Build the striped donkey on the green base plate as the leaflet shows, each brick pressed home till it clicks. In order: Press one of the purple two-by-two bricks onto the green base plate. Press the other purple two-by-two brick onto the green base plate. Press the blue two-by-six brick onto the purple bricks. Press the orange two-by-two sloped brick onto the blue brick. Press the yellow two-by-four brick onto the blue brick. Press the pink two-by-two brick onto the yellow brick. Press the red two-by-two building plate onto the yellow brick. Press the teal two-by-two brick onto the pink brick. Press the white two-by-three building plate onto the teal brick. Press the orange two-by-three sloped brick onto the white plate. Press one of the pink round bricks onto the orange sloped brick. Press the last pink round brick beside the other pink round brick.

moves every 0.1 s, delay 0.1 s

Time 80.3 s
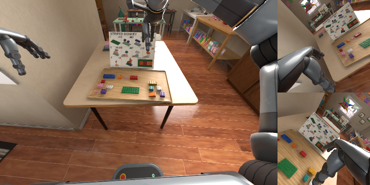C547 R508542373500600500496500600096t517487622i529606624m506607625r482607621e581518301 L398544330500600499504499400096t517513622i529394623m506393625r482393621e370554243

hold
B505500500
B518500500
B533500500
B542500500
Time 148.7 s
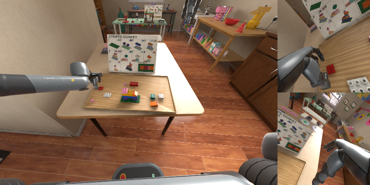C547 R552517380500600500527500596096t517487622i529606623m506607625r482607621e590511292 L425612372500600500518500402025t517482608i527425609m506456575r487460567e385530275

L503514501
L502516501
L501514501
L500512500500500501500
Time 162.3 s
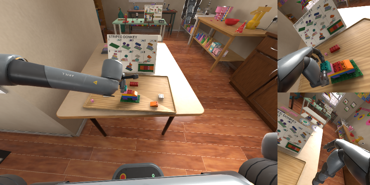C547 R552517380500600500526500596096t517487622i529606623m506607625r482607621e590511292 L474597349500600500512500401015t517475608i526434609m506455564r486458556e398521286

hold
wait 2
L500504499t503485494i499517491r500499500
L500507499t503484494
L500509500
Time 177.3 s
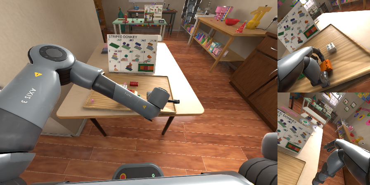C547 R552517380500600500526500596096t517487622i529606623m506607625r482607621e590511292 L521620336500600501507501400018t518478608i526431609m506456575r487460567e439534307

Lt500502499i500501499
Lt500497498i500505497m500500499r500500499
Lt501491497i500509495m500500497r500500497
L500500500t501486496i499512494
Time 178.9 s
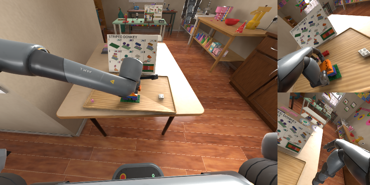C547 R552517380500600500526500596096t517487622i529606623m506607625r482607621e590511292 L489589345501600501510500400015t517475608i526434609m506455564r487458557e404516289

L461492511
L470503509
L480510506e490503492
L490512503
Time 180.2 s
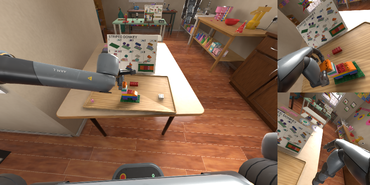C547 R552517380500600500526500596096t517487622i529606623m506607625r482607621e590511292 L473591349502600501513501401015t517475608i526434609m506455564r486458557e396519283

L500502500
L500502500
L500502500
L500503500
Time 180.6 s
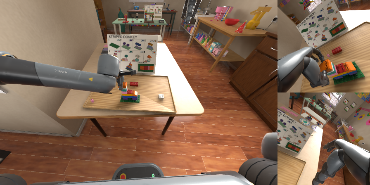C547 R552517380500600500526500596096t517487622i529606623m506607625r482607621e590511292 L473592349502600501513501401015t517475608i526434609m506455564r486458557e396520284

hold
hold
hold
L500505500t503484494i499518491r500499500
L500508500t503483494
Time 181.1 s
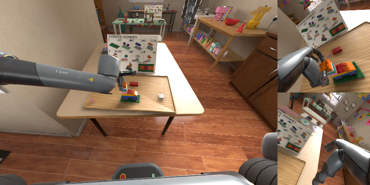C547 R552517380500600500526500596096t517487622i529606623m506607625r482607621e590511292 L473592350502600502513502401015t517475607i526433609m506455564r486458557e396520284

L500510500
L500513500i499519490
L499515500
L499515500
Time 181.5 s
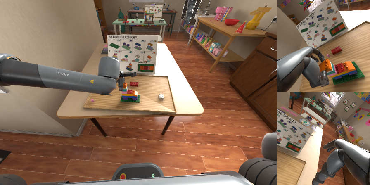C547 R552517380500600500526500596096t517487622i529606623m506607625r482607621e590512293 L473593350503600503513502401015t516475607i526433609m506455564r486457557e396521285

L499515500
hold
L499510500
L499505500
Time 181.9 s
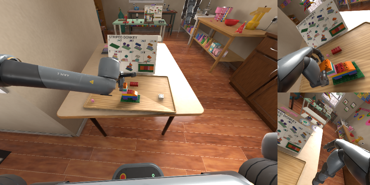C547 R552517380500600500526500596096t517487622i529606623m506607625r482607621e590512293 L473594350503600503513502401015t516475607i526433609m506455564r486457557e396521285

L499504500
hold
hold
Lt501491497i499510496
Lt500500499i500501500
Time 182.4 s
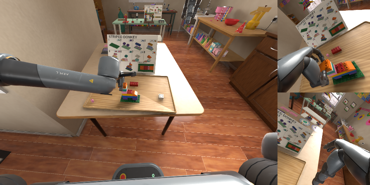C547 R552517380500600500527500596096t517487622i529606623m506607625r482607621e590511292 L473593350503600502513501401015t516475607i526433609m506455564r486457557e396521284

Lt500501500i500499500
Lt500502500i500498500
Lt500503501i500498500
Lt500504500i500497500
Lt501507501i501493500m500501504r500502504
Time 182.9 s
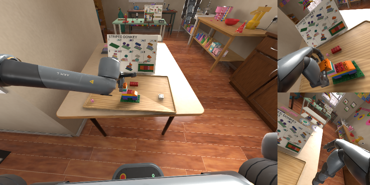C547 R552517380500600500527500596096t517487622i529606623m506607625r482607621e590511292 L473594349502600501513501401018t516478607i526431609m506455564r486457557e396521284

Lt501505500i501494500m500500506r500503506
Lt501502501m500500506r500502507
Li500499500m500500506r500501506
L500495500m500501505r500500504
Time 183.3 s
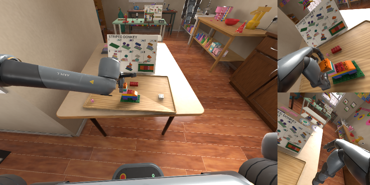C547 R552517380500600500526500596096t517487622i529606623m506607625r482607621e590511292 L473594349502600501513501401026t517483608i527425609m506455570r487460563e396521284

L500487500m500501504
L500474501r500500501e500487493
L500462503m500500501r500500501e501482490
L499461513e504485494
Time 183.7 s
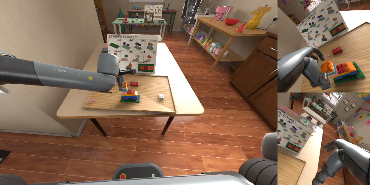C547 R552517380500600500526500596096t517487622i529606623m506607625r482607621e590511292 L473587350502600502513501401025t517482608i527425609m506456574r487460566e396516282

L497472529500501501500e508492503
L496492540e512501513
L496514544499501501500e514510519
L496529544e515516522
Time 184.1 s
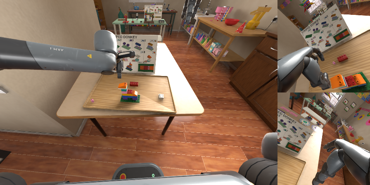C547 R552517380500600500526500596096t517487622i529606623m506607625r482607621e590511292 L472578363501600501512501401025t517482608i527425609m506456574r487460567e400516286

L496536541500501501500e516519522
L496540535e514521520
L497544526501501500500e511523517
L498544517
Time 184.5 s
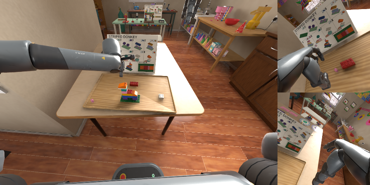C547 R552517380500600500526500596096t517487622i529606623m506607625r482607621e590511292 L470594379500600500511500401025t517482608i527425609m506456574r487460567e407525295

L499539508
L500531502
L500521500
L500512499
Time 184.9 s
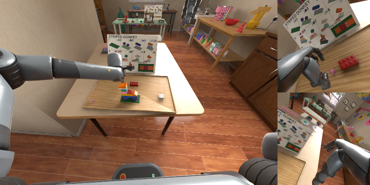C547 R552517380500600500526500596096t517487622i529606623m506607625r482607621e590511292 L470608382500600500511500401025t517482608i527425609m506456574r487460567e408531297

L500506499500500500500
hold
hold
hold
